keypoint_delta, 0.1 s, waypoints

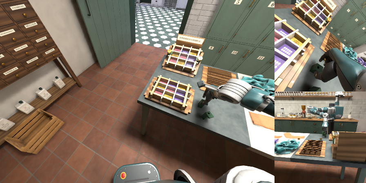R 386 484 332, 0 100 -1, 45 1 89, 24, tips 15 19 124, 16 74 126, 6 43 74, -10 40 66, -22 39 60. Base. Camera 553, 0 78 63, 100 0 0

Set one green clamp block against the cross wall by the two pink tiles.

R500507502501501502498501493t500499500i500500500m500500500r501500499l501499499 B500499500
